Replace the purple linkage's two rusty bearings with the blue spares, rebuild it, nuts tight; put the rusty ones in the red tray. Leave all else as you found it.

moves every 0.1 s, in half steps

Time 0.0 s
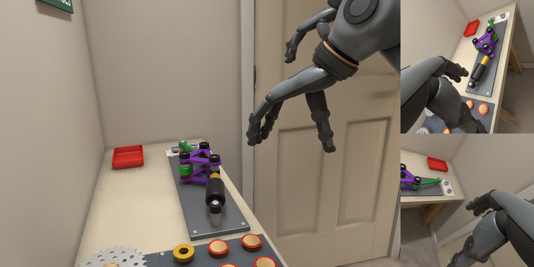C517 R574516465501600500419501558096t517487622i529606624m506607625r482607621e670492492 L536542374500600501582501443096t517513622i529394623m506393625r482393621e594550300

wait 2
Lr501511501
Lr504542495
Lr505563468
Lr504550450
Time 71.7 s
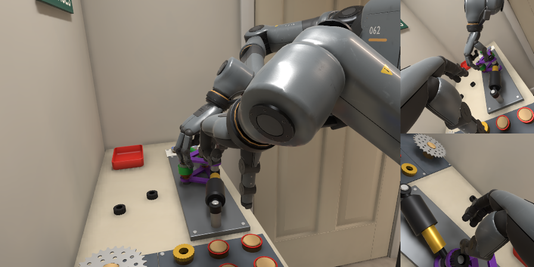C517 R496570421500600500407500462031t513529621i526577625m506576624r487540566e549504515 L507549358487594532536534413096t517513622i529394623m506393625r487460567e597552311

R532502517t507489502
R519502538t504485502e523482525
R498504546t499484502 L500500506
R477504543t495485501 L497500508
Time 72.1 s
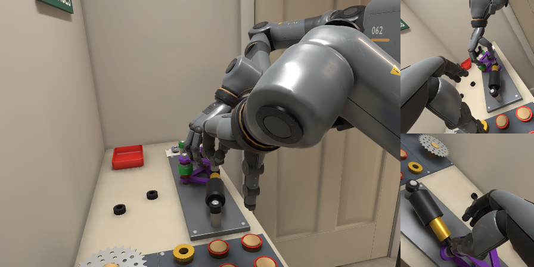C517 R500569424500600499408500462042t526518624i526577625m506576624r487540566e553501519 L508548357487594532537535414096t517513622i529394623m506393625r487460567e598552311

R465504530t494492500
R460502508t494502500
R470500482t493507500
R485498461t495511500 L499500496
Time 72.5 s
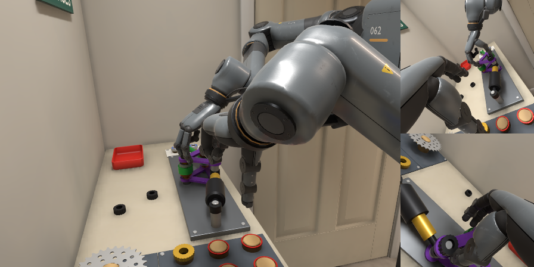C517 R494570428500600500407500463056t515504623i526577625m506576624r487540566e553501519 L507548358487594532536534413096t517513622i529394623m506393625r487460567e597552311

R504498457t499515500
R519498456t507516501 L502500494
R532498466t512515501
R543498478t519510502 L504500493
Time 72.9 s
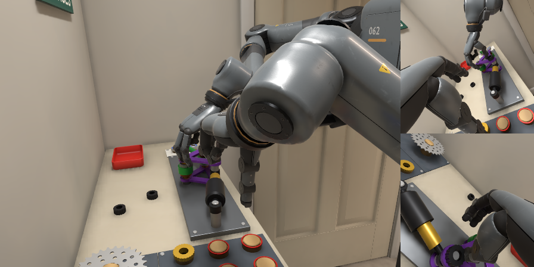C517 R495570423499600500407500462036t502524621i526577625m506576624r487540566e550503516 L507549359487594531536534413096t517513622i529394623m506393625r487460567e597552311

R543500497t520500502
R535500520t516488503
R527504534t508482504 L503498503
R523504531t500479504 L499498510
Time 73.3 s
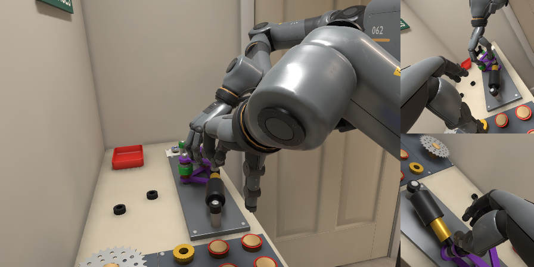C517 R502569424500600500408499461029t527530622i526577625m506576624r487540566e553502519 L508549356486594532537535414096t517513622i529394623m506393625r487460567e598552311

R513504523t495481502 L496500511
Rt493491500 L496500505
Rt493500499
R500498494t495503500 L502500494
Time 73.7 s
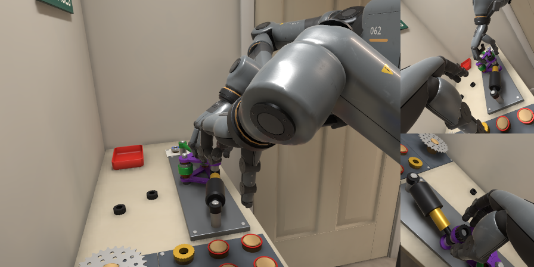C517 R503569427500600500407500462046t520514624i526577625m506576624r487540566e556502522 L507548358487594532536534413096t517513622i529394623m506393625r487460567e597552311

Rt497503500e495492496 L503500497
Rt499502500
hold
hold
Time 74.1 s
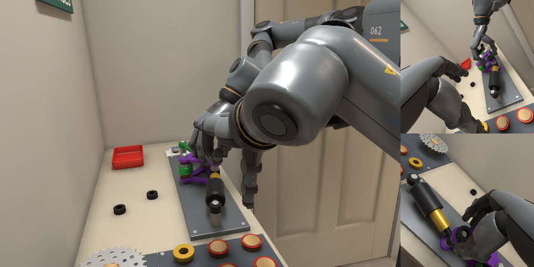C517 R503569427500600500407500462043t517517624i526577625m506576624r487540566e555500521 L508549358487594532536534413096t517513622i529394623m506393625r487460567e597552311

R493500496
R483502494
R474502502
R470500515
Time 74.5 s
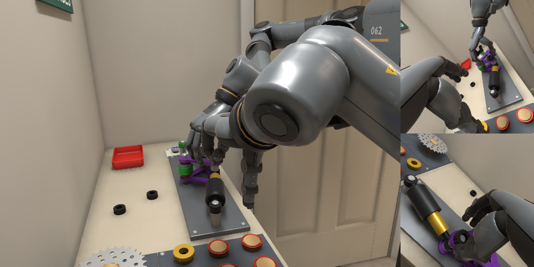C517 R501570426500600500407500462047t518513624i526577625m506576624r487540566e554501520 L508548358487594532536534413096t517513622i529394623m506393625r487460567e597552311

R463500515t499505500
R462500500t499509500
R471500480t500510499
R485498463t503511499
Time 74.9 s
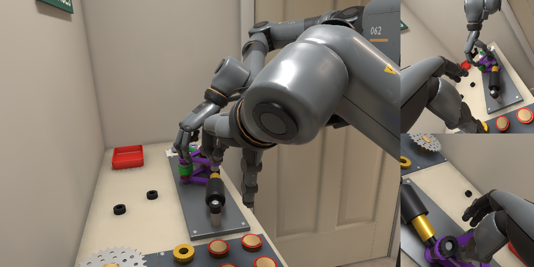C517 R494570427500600500407500462046t513514624i526577625m506576624r487540566e552501518 L508548358487594531536534413096t517513622i529394623m506393625r487460567e597552311

R506498458t505509499
R526498460t507505500
R537500478t507499501 L503498497
R540502501t505494502 L502498501
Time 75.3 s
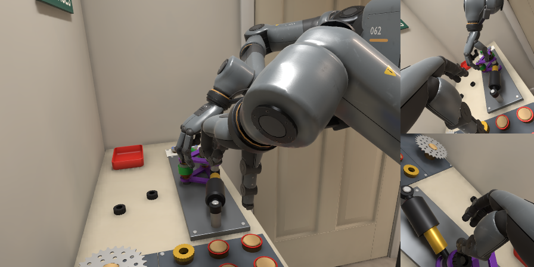C517 R497569420500600500408500462034t518526622i526577625m506576624r487540566e549503515 L508549357487594532537534414096t517513622i529394623m506393625r487460567e597552311

R537502515t502493502
R535502516t499492501
R522500522t498493500e519488519
R507496530t497497500e519478519
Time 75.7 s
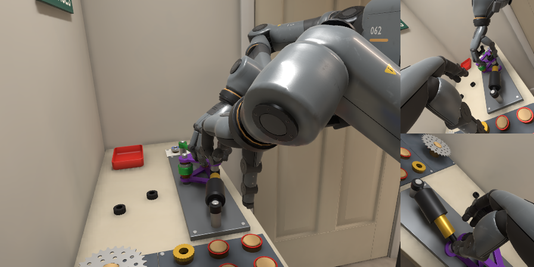C517 R504569424500600500407500462042t520518624i526577625m506576624r487540566e553502519 L508548358487594532536534413096t517513622i529394623m506393625r487460567e597552311

R499496523t497499500e513482513
Re505496504
hold
hold
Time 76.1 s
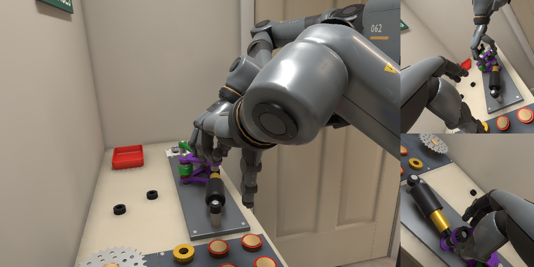C517 R503569427500600500407500462043t517517624i526577625m506576624r487540566e555500521 L508548358487594532536534413096t517513622i529394623m506393625r487460567e598551311

hold
hold
R491500497
R480502496
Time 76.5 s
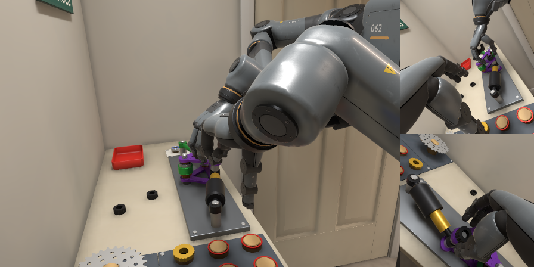C517 R503569427500600500407500462043t517517624i526577625m506576624r487540566e555500521 L508548358487594532536534413096t517513622i529394623m506393625r487460567e598552311

R471502505
R467500516
R463500511t499506499
R461500496t500509499
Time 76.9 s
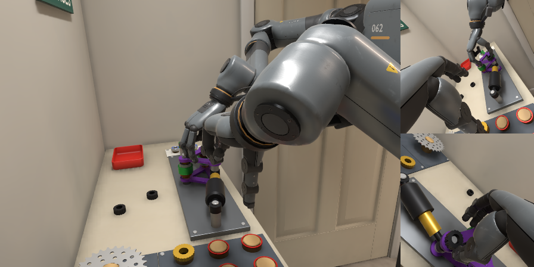C517 R497569428500600500407500462050t515510624i526577625m506576624r487540566e554500520 L508548358487594532536534413096t517513622i529394623m506393625r487460567e598552311

R475500475t501511499
R488498460t503511500
R496498454t505509500
R502498454t508505500 L504500495
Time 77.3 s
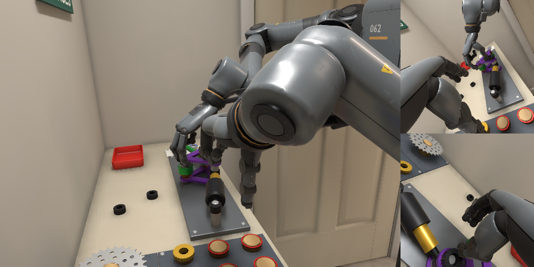C517 R492570422500600500408500462038t515522623i526577625m506576624r487540566e549503515 L507549358487594532536534413096t517513622i529394623m506393625r487460567e598552311

R523498463t505500500
R546498477t500496501e496502494 L499498502
R555500506t498495501
R548500533 L501500503
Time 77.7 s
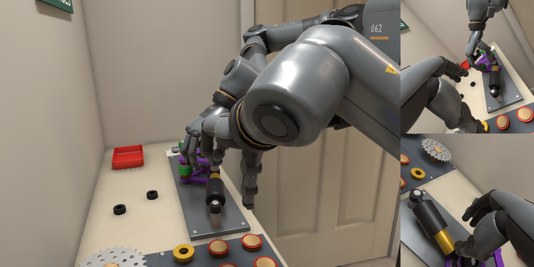C517 R500569417500600500407500462040t518520624i526577625m506576624r487540566e548504514 L508548357487594532537534413096t517513622i529394623m506393625r487460567e598552311

R529500547t499497500
R505496548
R496498530t500499500
hold
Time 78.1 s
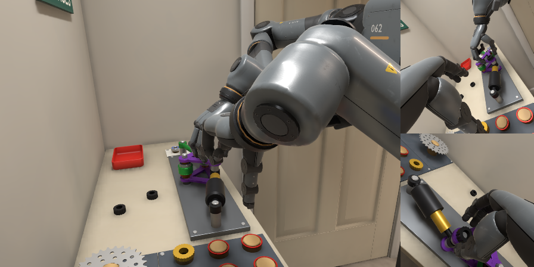C517 R504569427500600500407500462042t517517624i526577625m506576624r487540566e555501521 L508548358487594532536534413096t517513622i529394623m506393625r487460567e598552311

hold
hold
R500498500t500503500i500496500m500498500
Rt500505500i499494500m500495500
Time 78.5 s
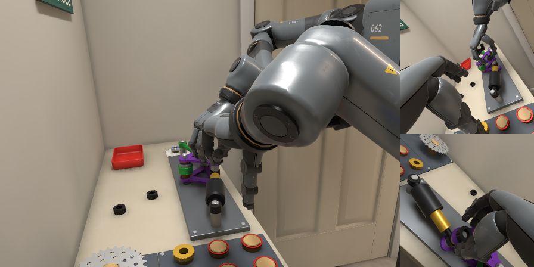C517 R504569427500600500407500462041t517518624i526576625m506576624r487540566e555501521 L508549358487594532536534413096t517513622i529394623m506393625r487460567e598552311

Rt500505500i499494500
Rt500505500i499494500m500495500
Rt500505500i499494500m500495500
Ri499494500m500495500
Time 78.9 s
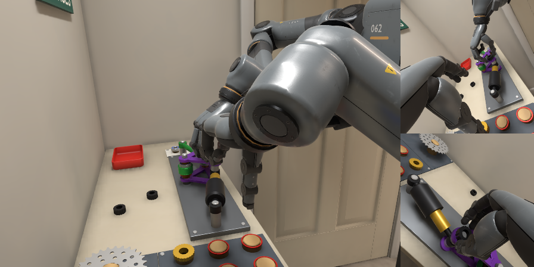C517 R504569427500600500407500462029t517523624i525568625m506569624r487540566e555501521 L508549358487594532536534413096t517513622i529394623m506393625r487460567e598552311

Rt500499499i499493499m500495500
Ri499493499m500495500
Rt500499500i500499500m500495500
Rm500495500
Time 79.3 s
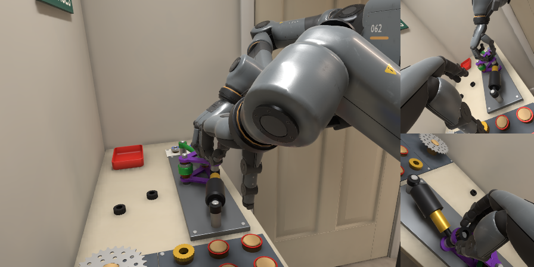C517 R503569427500600500407500462025t517522623i525563625m506563625r487540566e555501521 L508549358487594532536534413096t517513622i529394623m506393625r487460567e598552311

Rm500498500
Rt501508499i500495499m500498499
Rt501514497i499492498m500494497r500500497
Rt502519495i499489497m500491496
R502500501500494500500t501512497i499493497m500494497r500500497
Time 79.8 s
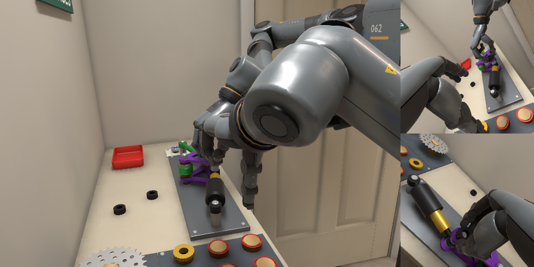C517 R503569427500600500407500462021t517524623i525562625m506562624r487540564e555501521 L508549358487594532536534413096t517513622i529394623m506393625r487460567e598552311

R502500501500460500500r500500497
R502500501500424500500r500500497e515458513 Le500500500
R502498501500418500500t501513497i499492498r500500497
R502498501500424500500t501515496i499491497m500493497r500500497e493446489
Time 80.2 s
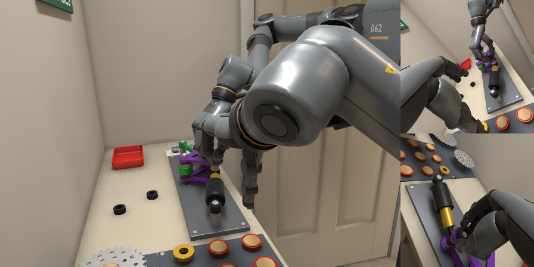C517 R504569427500600500433500426021t517524623i525562624m506562624r487540561e557494523 L508549358487594532536534413096t517513622i529394623m506393625r487460567e598552311

R502500501500428500500t501517496i499489497m500492497
R499500502500432500500r500501498
R499498502500436500500
R499498502501432498500t500516496r500501499e477524482
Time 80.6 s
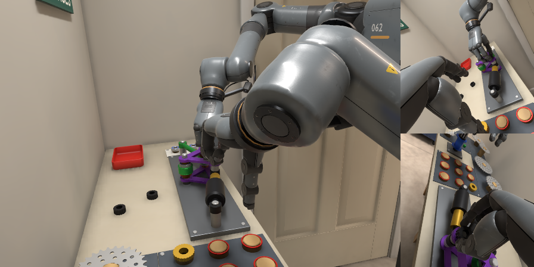C517 R504569427499600500478500402021t517525623i525562625m506562624r487541558e554486519 L508549357487594532536534413096t517513622i529394623m506393625r487460567e598551311

R500498500501420498500e473552480
R502498501500410500500r500501499
R500496500500406500500
R500496500501404498500
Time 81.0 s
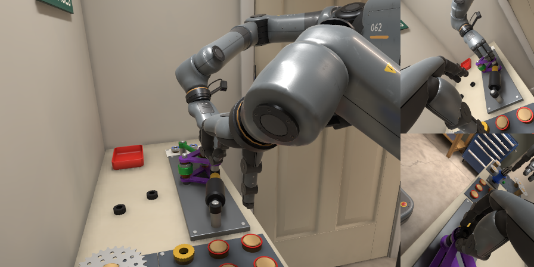C517 R504569427499600500542500409021t517525623i525562625m506562624r487542557e546496512 L508549358487594532536534413096t517513622i529394623m506393625r487460567e598551311

R499496502501402498500e451518433
R499498502500402500500
R497498501502404501500e461508428
R497498501502404501500e465496427
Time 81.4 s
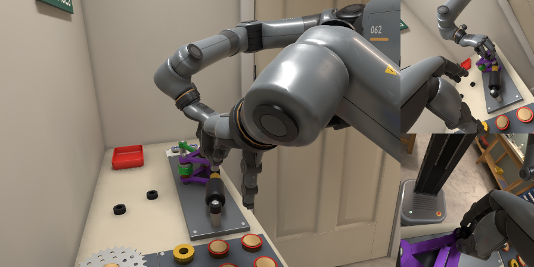C517 R504569427500600499592500460021t517525623i525562625m506562624r486542557e537499497 L508548358487594532536534413096t517513622i529394623m506393625r487460567e598552311

R497498501502402501500
R498498499502402501500e478498440
R498498499502404501500e482482446
R498496499504416501500e485464451
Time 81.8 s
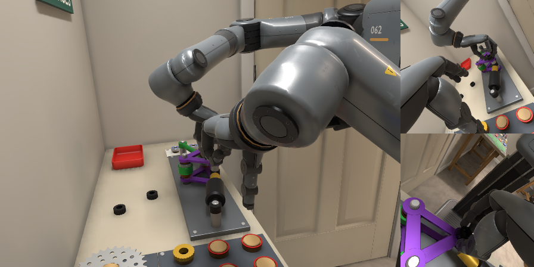C517 R504569428500600499595500532021t516525623i525562625m506562624r486542557e532498484 L508549358487594532536534413096t517513622i529394623m506393625r487460567e598552311

R498492499504452501500
R500492500502484501500
R500494500
Rt501513497i499492497m500493497r500501499
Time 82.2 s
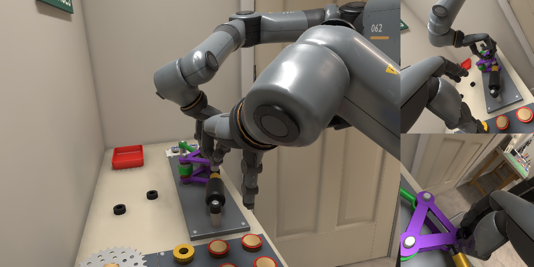C517 R504567428500600500586500551021t516525623i525562625m506562624r486542557e531494481 L508549358487594532536534413096t517513622i529394623m506393625r487460567e598552311

Rt501511498i499493498m500494498
hold
R501494498
R500482500
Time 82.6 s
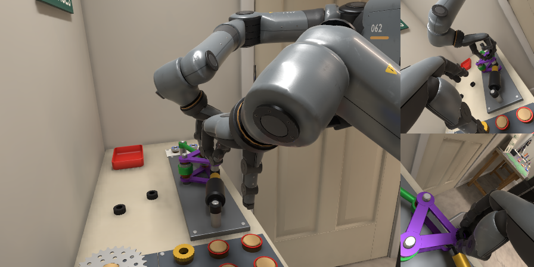C517 R504567427500600500586500551021t516524623i525561625m506562625r486543556e531494481 L508549358487594532536534413096t517513622i529394623m506393625r487460567e598552311

R497476497500510500500e502480501
R485480489500538500500
R474486483500562500500
R473492480500570500500t502513497
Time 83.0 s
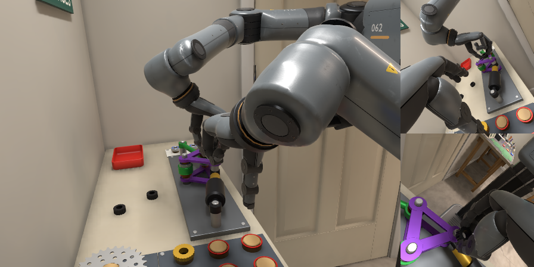C517 R501563425500600500596500527021t516524623i525561625m506562625r486543556e531492480 L508549357487594532536534413096t517513622i529394623m506393625r487460567e598551311

R470492477500578500500t502515496i499492497m500494497e503502505
R465494473498592499500t503517496i499491497m500493497e506498515
R461498470497602501500t503517496m500492497e506500527
R459500470499606502500e509498537 L500498500
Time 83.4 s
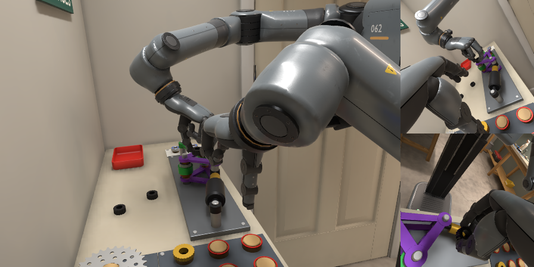C517 R494562419500600500592500460021t516524623i525561625m506562624r486543556e532493483 L508548357487594532536534413096t517513622i529394623m506393625r487460567e598551311

R459500472500608500500t502517496e511492542
R458498469498610499500m500493497e518484548
R459498470499608502500e519468544
R459500470499608502500e518456534
